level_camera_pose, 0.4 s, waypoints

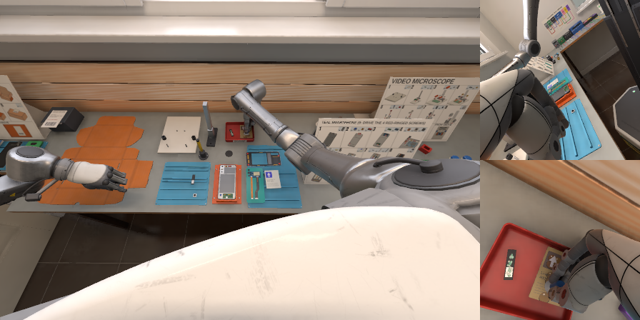R 36 716 593, -13 86 -50, 16 51 84, 4, tips 16 37 134, 25 56 134, 6 59 134, -10 36 72. L -406 582 217, 31 95 0, -95 31 0, 0, tips 23 -48 87, 19 -52 134, 6 -47 80, -11 -44 71. Base. Head -18 60. Camera 744, 0 87 50, 100 0 0
R509679398487586450516551584004t500500500i500500500m500500500r500500500 L398646304531595500405531500000t500500500i500500500m500500500r500500500 B500500500 E500500

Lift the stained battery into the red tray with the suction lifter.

R509677397488588454517548586000t504520493i498494497m500497499 L398646304531595500405531501000t500499500i499499500 E501500
